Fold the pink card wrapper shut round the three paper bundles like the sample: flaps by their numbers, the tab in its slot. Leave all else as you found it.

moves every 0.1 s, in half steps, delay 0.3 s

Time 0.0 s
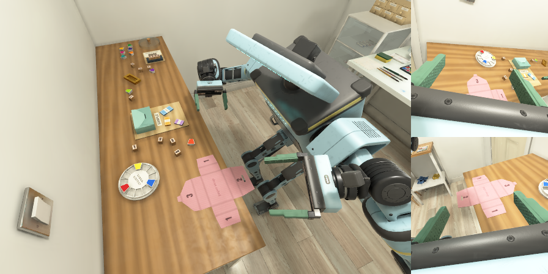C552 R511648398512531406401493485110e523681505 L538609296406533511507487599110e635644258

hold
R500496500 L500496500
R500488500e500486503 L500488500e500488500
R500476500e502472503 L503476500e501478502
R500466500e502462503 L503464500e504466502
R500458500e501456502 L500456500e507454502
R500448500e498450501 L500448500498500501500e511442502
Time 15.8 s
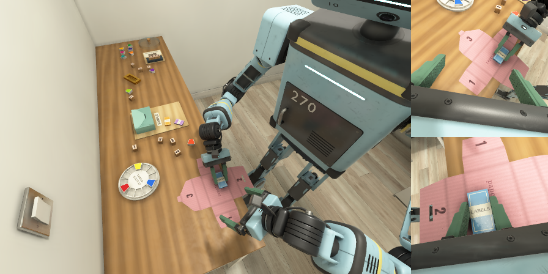C552 R521692336523571433405500468035e539659443 L525653300446567551569500572110e625640254

R500510500
R500510500
R500510500
R500500500
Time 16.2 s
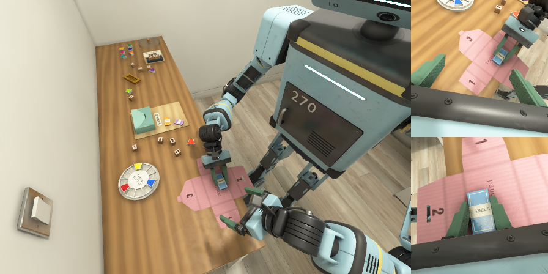C552 R520694335523571433405500468035e539659442 L525652300446567551569500572110e625640254

hold
hold
hold
hold
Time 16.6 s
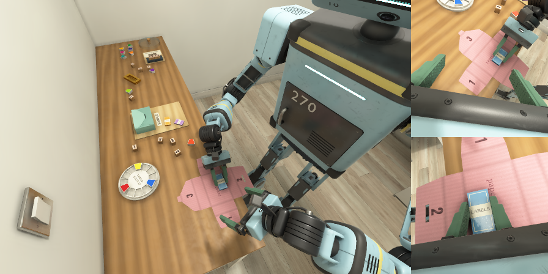C552 R520694335523571433405500468035e539659442 L525653300446567552569500572110e625640254

hold
R498500501500500500513
hold
hold
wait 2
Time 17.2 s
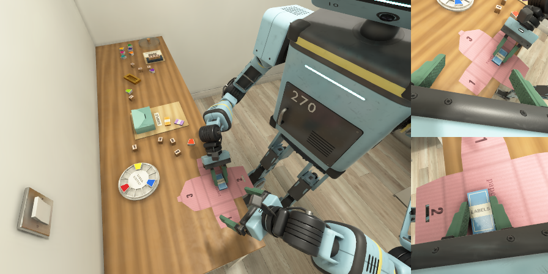C552 R520694335523571433405500468048e539659442 L525652300446567551569500572110e625640254

hold
R488470524500504500500
R473444550500508500513
R454446579500514500500
R442460600499520498500
R436474612500524500500e516454595
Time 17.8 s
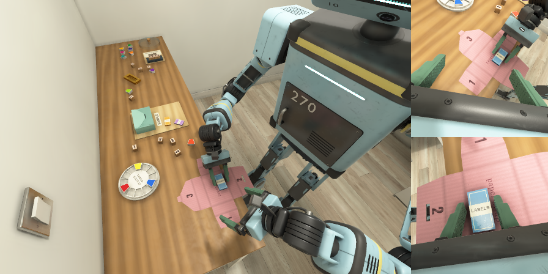C552 R518690339521571433405500470048e538657448 L525653300446567552569500572110e625640254

R435482613500526500500e524452589
R433490614500528500500e528448584
R433494614500530500500e532448576
R434500616500530500500e538454564
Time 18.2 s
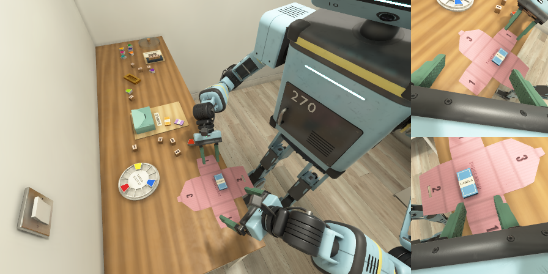C552 R506682360511571430401500485048e540647467 L525652301446567552569500572110e625640254

R433504617500530500500e538462551
R431506616500530500500e536470538
R430508614501528502500e530478527
R429512612501524502500e522486516
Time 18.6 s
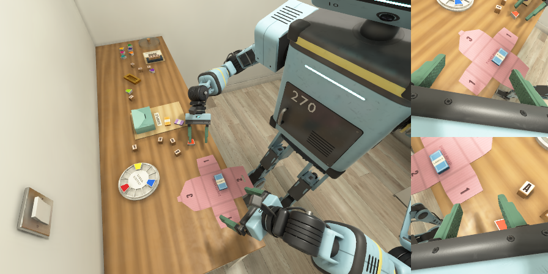C552 R490681389494571429400501509061e548637481 L525652300446567552569500572110e625640254

R432520610502520499500e510494507
R441524591502514499500
R453528567500508500500
R472516533
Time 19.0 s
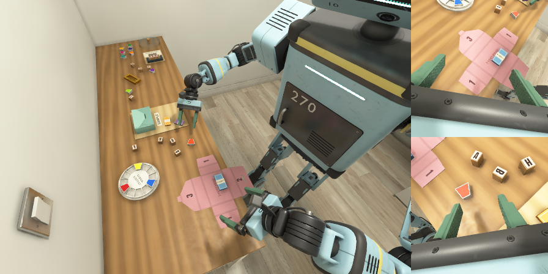C552 R476683410482571432403500526061e552633486 L525652300446567551569500572110e625640254

R490506510500502500500
R500502500
hold
hold
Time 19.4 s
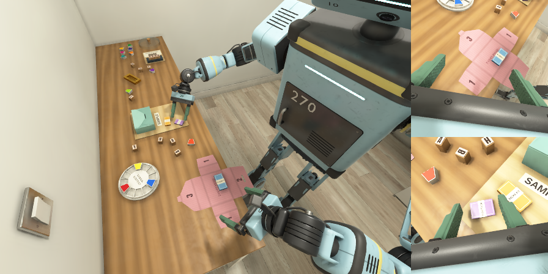C552 R468687422479571433405501531061e551634485 L525652300446567551569500572110e625640254

R500500500
R500508497
R500522493
R498528491500502500500
R500526493
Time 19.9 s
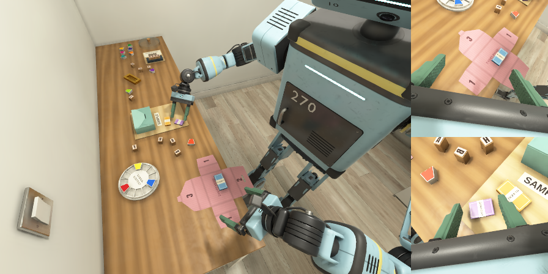C552 R468688422478571433405500531061e551634485 L525652300446567551569500572110e625640254

R499518496
hold
R500502500
R500502500502500499497
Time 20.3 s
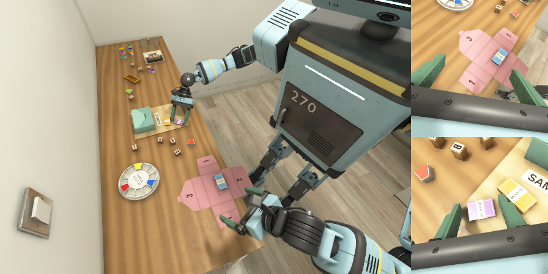C552 R468693420478571433405501532061e551637482 L525652300446567551569500572110e625640254

hold
R500502500500500500497
hold
R502502499500500500497
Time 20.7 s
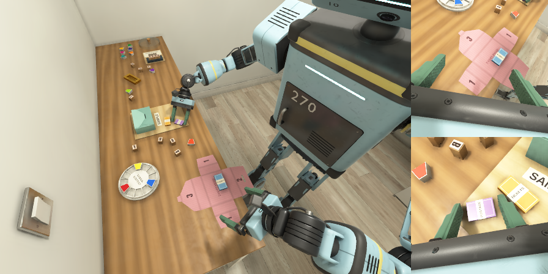C552 R468693420478571434405500532058e550637483 L525652300446567551569500572110e625640254

hold
R500502500500500500497
hold
R500502500502500499497
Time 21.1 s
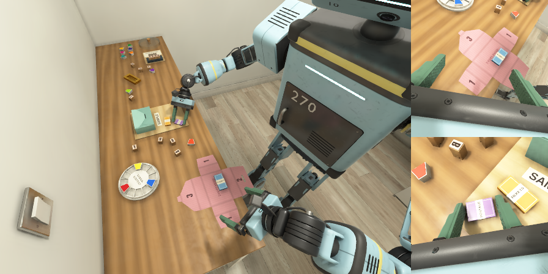C552 R468693420477571433405500532052e551637482 L525653300446567552569500572110e625640254

hold
R500502500500500500497
hold
R500502500500500500497
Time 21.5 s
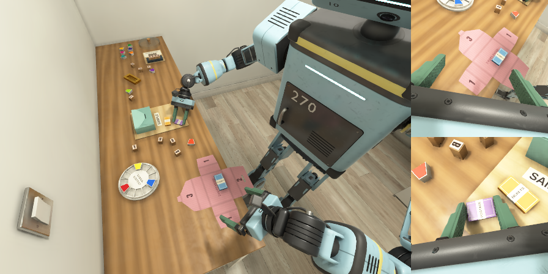C552 R468693420478571434405500532046e550637483 L525653300446567552569500572110e625640254

hold
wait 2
R510474480500496500500
R523450458500494500497
R538444430500490500500
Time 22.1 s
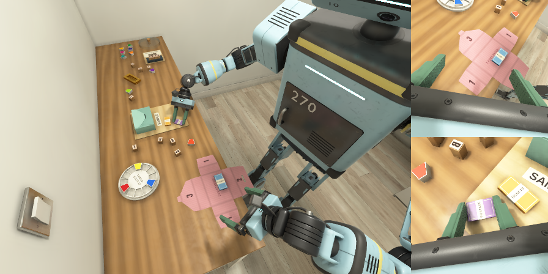C552 R468693420478571433405500532044e551637483 L525653300446567552569500572110e625640254

R551458407500486500500
R557470395500482500500e483506490
R557478393500480500500e476514481
R557484393500478500500e469520471
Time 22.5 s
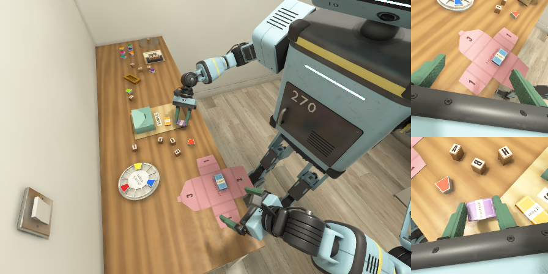C552 R477683403483571432403500524044e549633485 L525652300446567551569500572110e625640254

R557488393500476500500e465526463
R559496392499476498500e467536452
R559498392499476498500e467542442
R560500393500474500500e470544433
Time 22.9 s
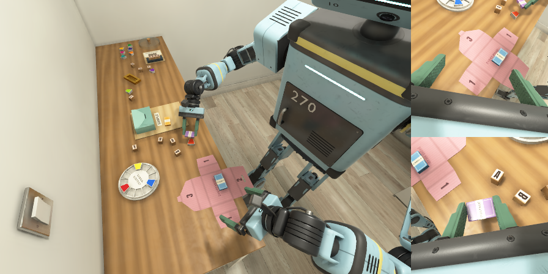C552 R488680383493572430400500509044e543638479 L525652300446567551569500572110e625640254

R560504393500474500500
R559506392498476501500
R559512394500478500500
R557516395500480500500
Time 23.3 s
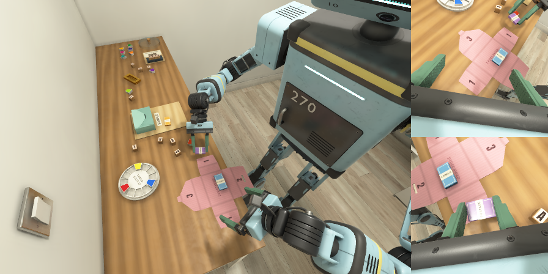C552 R503680357508571430401500488044e536647464 L525652300446567551569500572110e625640254

R558520397500480500500
R556528401499482498500e505534406
R551536407500486500500
R539538429500492500500
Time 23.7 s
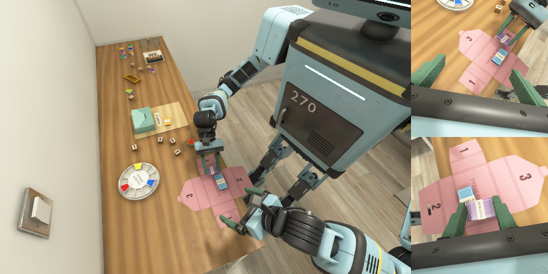C552 R514683337517571432403500475044e533656445 L525653300446567551569500572110e625640254

R527536455500496500500
R513530480
R504524492500500500513
hold
